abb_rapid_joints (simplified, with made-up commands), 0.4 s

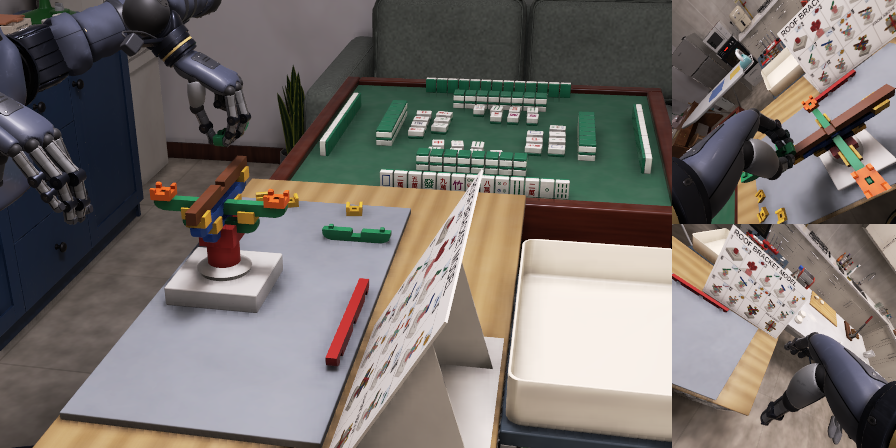R joints 93 78 -52 123 87 -98 43, 424 -334 329, 0 0 -100, 100 0 0, 96, tips 15 -12 123, 21 106 124, 4 106 125, -13 107 122, -28 104 102. L joints 110 52 -88 135 72 -90 84, 441 154 243, 5 0 -100, -100 -2 -5, 11, tips 15 -34 124, 24 -60 125, 7 -60 125, -10 -43 55, -22 -42 51. Torso joints 610. Camera 1033 -1199 743, -26 87 -41, 96 28 -2
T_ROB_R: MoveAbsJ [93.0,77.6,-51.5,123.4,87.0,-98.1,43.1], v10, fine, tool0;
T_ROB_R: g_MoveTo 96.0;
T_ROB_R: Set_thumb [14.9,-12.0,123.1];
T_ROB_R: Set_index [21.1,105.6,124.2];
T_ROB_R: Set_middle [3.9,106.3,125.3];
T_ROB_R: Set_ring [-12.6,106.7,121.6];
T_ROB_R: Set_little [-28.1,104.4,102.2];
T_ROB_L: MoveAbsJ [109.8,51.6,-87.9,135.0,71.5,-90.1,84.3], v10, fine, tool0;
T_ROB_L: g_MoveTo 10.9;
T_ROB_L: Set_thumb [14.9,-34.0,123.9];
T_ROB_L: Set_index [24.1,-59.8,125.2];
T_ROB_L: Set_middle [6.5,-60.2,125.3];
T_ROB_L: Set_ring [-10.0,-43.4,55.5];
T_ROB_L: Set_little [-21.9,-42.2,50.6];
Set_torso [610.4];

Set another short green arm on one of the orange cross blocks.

T_ROB_R: MoveAbsJ [93.0,77.7,-51.6,123.4,87.0,-98.0,43.1], v10, fine, tool0;
T_ROB_L: MoveAbsJ [112.1,32.7,-86.6,135.8,75.9,-97.8,104.2], v300, fine, tool0;
T_ROB_L: g_MoveTo 0.0;
T_ROB_L: Set_thumb [16.7,-50.2,118.3];
T_ROB_L: Set_index [22.6,-52.4,122.7];
T_ROB_L: Set_middle [5.5,-52.1,121.1];
T_ROB_L: Set_ring [-10.1,-43.7,55.3];
T_ROB_L: Set_little [-21.5,-42.2,50.6];
